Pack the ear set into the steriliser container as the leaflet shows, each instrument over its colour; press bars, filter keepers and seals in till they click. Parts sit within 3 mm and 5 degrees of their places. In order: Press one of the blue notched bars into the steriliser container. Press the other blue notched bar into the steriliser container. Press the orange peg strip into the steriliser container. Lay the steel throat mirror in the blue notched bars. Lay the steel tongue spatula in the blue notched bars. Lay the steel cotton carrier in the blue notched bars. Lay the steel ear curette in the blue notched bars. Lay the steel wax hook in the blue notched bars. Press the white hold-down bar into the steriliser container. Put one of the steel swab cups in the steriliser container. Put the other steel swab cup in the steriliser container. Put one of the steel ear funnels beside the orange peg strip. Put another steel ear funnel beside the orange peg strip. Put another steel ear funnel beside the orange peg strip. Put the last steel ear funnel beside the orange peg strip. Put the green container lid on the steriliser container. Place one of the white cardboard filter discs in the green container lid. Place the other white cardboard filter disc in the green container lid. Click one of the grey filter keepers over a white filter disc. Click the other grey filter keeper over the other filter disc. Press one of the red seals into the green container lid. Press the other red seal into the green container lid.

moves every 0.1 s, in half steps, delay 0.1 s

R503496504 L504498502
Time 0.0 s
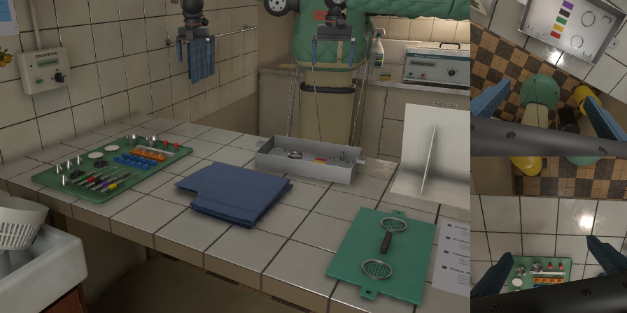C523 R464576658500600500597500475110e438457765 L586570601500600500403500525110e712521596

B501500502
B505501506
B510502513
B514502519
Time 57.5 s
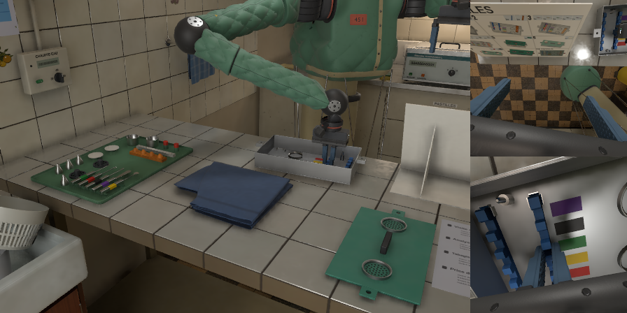C523 R581646563500600499409500542011e469542592 L661552548500600500426500567110e775514599

hold
hold
hold
R501498503501500498510
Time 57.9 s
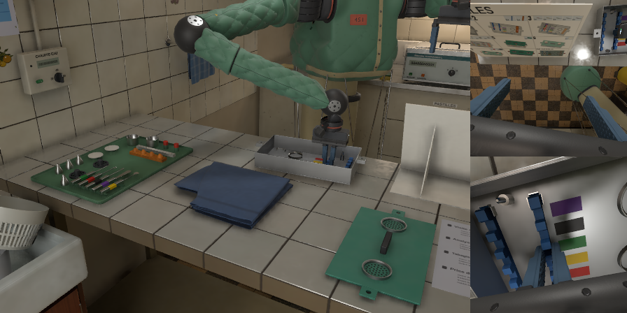C523 R581646563500600499409500542011e469541591 L661552548500600500426500567110e775514599

R501498503501500498506
hold
hold
R504494502
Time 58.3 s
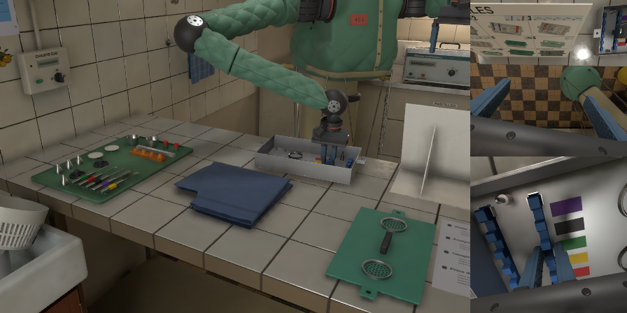C523 R581646563500600500409500542017e469541592 L661552548500600500426500567110e775514599

R504484502
R503472504
R501450503
R498430504
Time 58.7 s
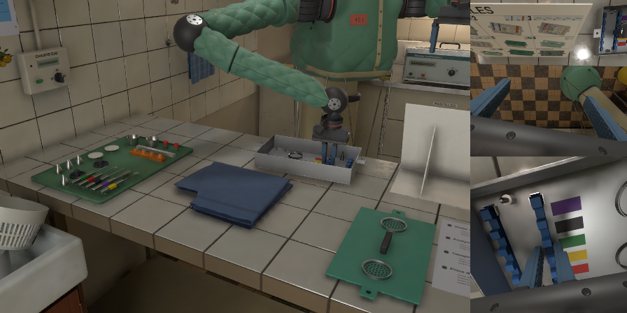C523 R582644562500600500409501542017e469540592 L661552548500600500426500567110e775514599

R491416504499496502500
R478418507499492502540
R444438512500484500500e458466552
R411462515500476500500e440470582
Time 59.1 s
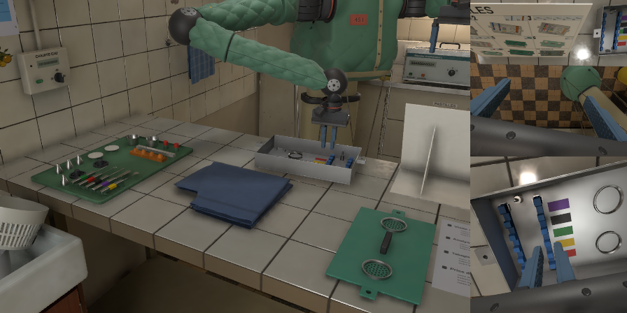C523 R579628563500600499408500539023e464534597 L661552548500600500426500567110e775514599

R385482518500470500500e433478605
R375494521502466501500
R372498522502464501500
R375498521499464502500
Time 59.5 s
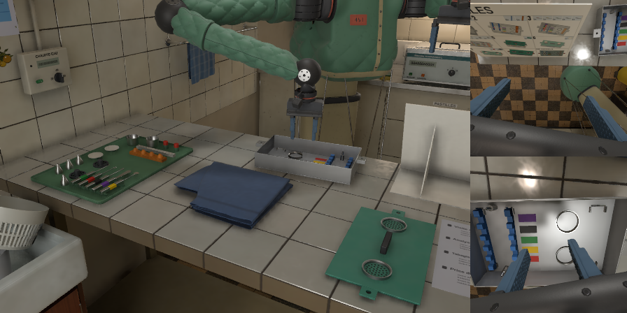C523 R556623566500600500402501519057e449528621 L661552548500600500426500567110e775514599

R377496520499466502500
R371496519499466502500
R373498520500466500500
R370500521500464500500e485490605
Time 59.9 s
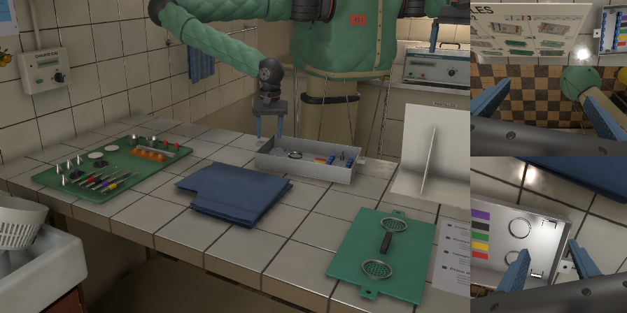C523 R528623570500600499400500493057e439526649 L661552548500600500426500567110e775514600

R375500521499464502500e488492593
R373500520499464502500e493492584
R373502520501466503500e498492575
R373504520500466500500e500494565
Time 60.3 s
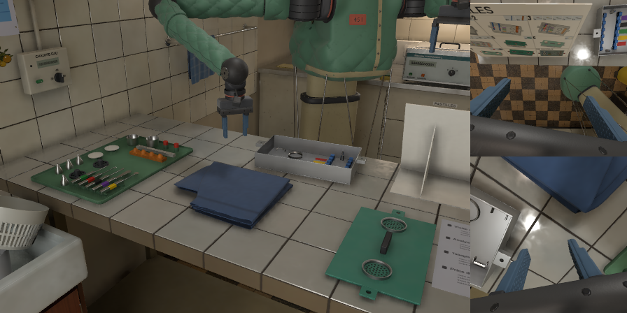C523 R500624574500600499406500466057e435523674 L661552548500600500426500567110e775514599

R374504519500464500500e502494553
R375506521499464502500e503490542
R375508521499464502500e503494533
R375510521499466502500e502494526
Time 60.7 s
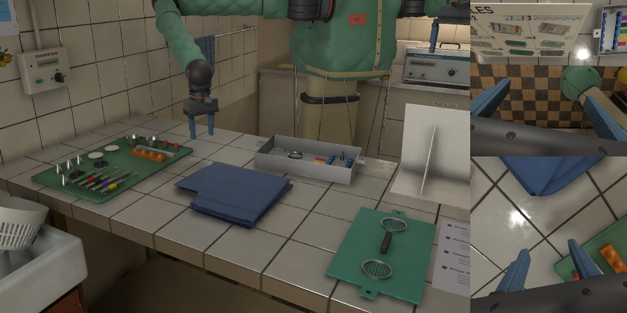C523 R472625578501600500418500443057e436521690 L661552548500600500426500567110e775514599

R370512521499466502500e503498517
R377512520499466502500e501498512
R389510520499468502500e501502503
R400508516499472502500e499500493
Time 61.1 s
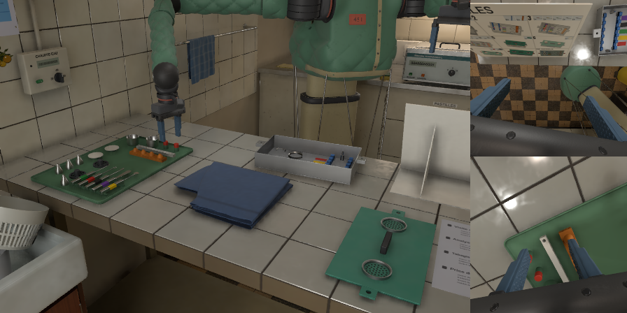C523 R444629582501600500435500424057e437520698 L661552548500600500426500567110e775514599

R421518514502478501500e497506483
R448524509500484500500
R476526503499492502500
R491520504
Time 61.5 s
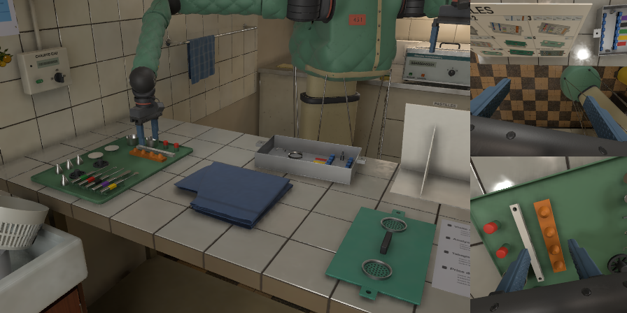C523 R427633584501600500449500414057e437520698 L661552548500600500426500567110e776514600

R501508503
hold
hold
hold
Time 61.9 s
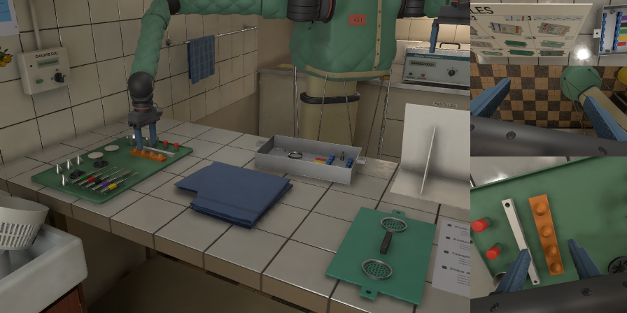C523 R425636585500600500450500413057e436520696 L661552548500600500426500567110e776514600

R501504503500500500480
R501514503
R501520503
R501524503
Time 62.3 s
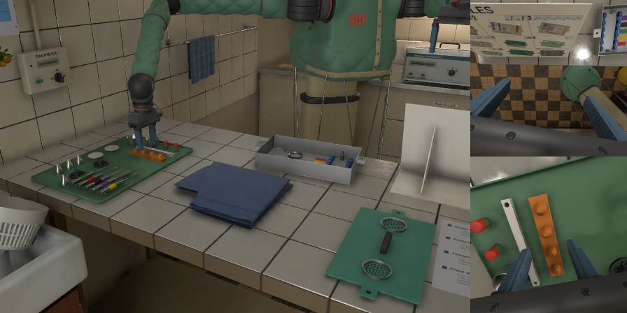C523 R425638585500600500450500413043e436520695 L661552548500600500426500567110e776514600

R504524502e497510471
R504522502e497512476
R501518503
R501514503
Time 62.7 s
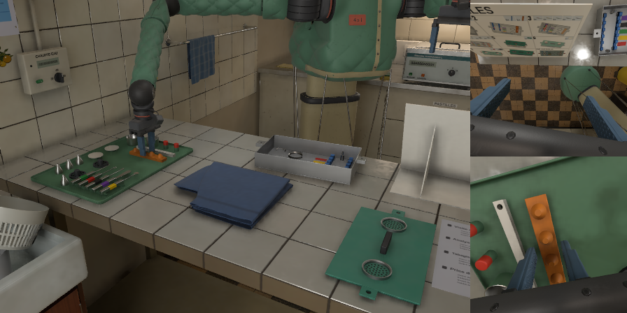C523 R426644585500600500450500413037e436521693 L661552548500600500426500567110e776514600

hold
R501500503
R502496501500500500463
hold
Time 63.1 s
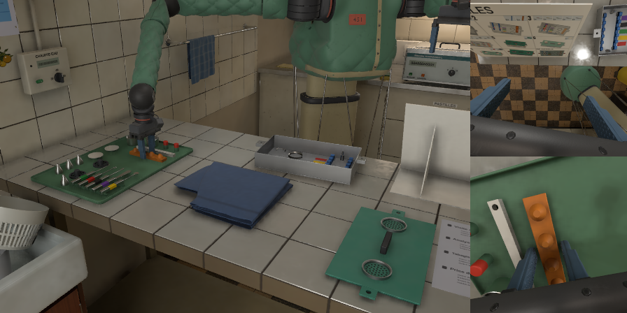C523 R425647585500600500450500413037e436521691 L661552548500600500426500567110e776514600

hold
hold
hold
hold
R501486503
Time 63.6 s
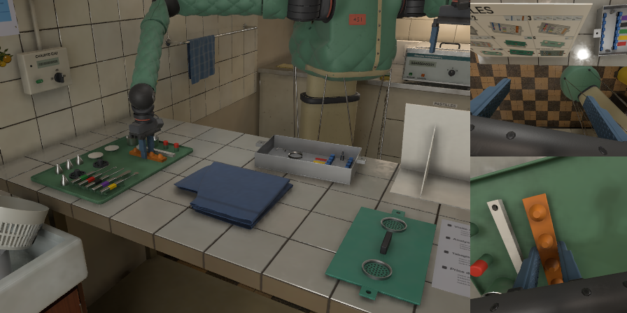C523 R425646585500600500450500413027e436521691 L661552548500600500426500567110e776514600

R503472504
R503452504
R504434505e502500519
R519422503500506500500
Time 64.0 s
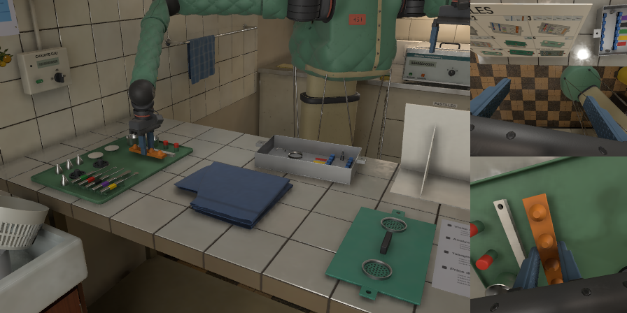C523 R425641585500600500450500413027e436520694 L661552548500600500426500567110e776514600

R535422502500512500500
R563434501500522500500e502496510
R588452500500532500500e501502503
R608474499500540500500e498504490
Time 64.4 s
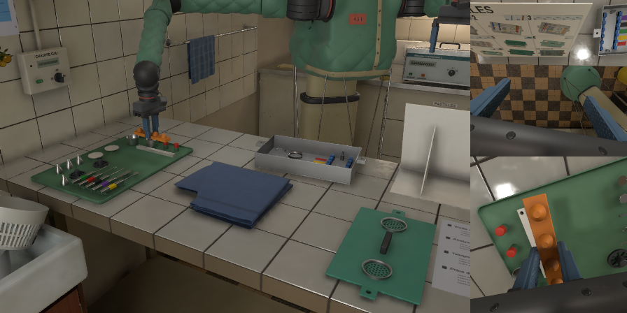C523 R433626585500600500442500419027e437519701 L661552548500600500426500567110e776514600

R620490498501544498500e496502473
R627496498499546497500e495504461
R628500500498548499500e495510457
R628498500500548500500e493510452
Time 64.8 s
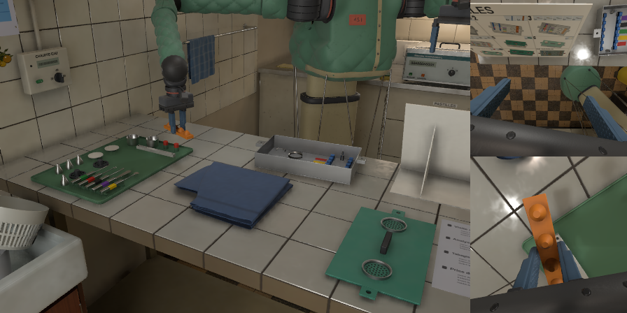C523 R457623584500600500420500441027e437519700 L661552548500600500426500567110e775514599

R628500500500548500500e493512438
R628504500501548498500e493512431
R626506499499548497500e494514423
R626508499498548499500e498512411
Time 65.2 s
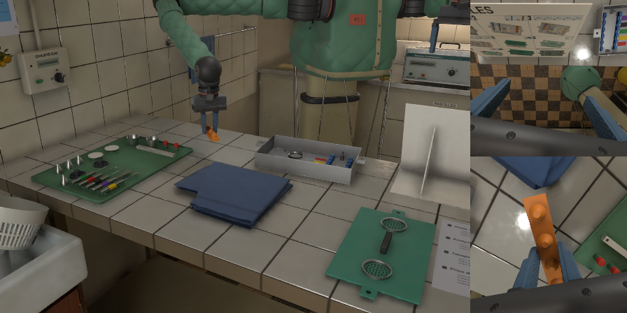C523 R485624584500600500404500473027e436521690 L661552548500600500426500567110e775514599

R629510498500548500500e499514401
R624512498501546498500e504518392
R619512500500544500500
R610514500500542500500
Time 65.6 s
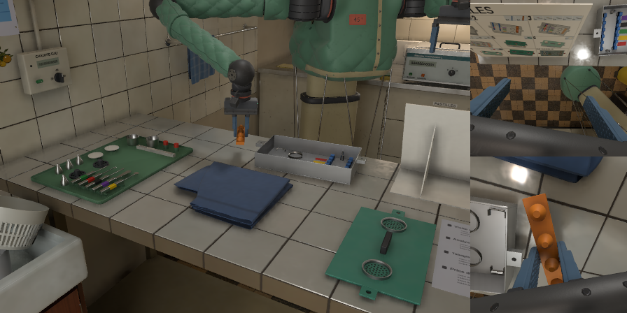C523 R512627583500600500400500508027e436524672 L661552548500600500426500567110e775514599

R594512501498536499500
R576510501499528497500
R561508504501522498500
R541504503500516500500
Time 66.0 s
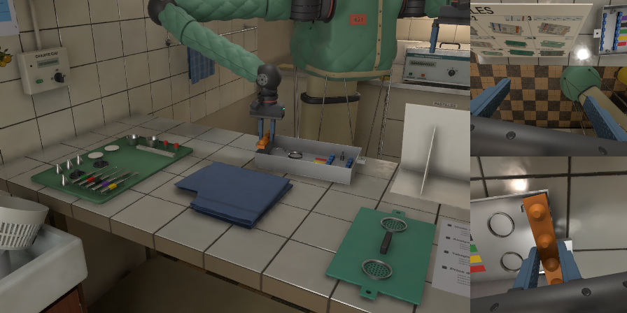C523 R532631582500600500406500534027e438526652 L661552548500600500426500567110e775514599

R524500501500510500500
R513498502
hold
R501496503
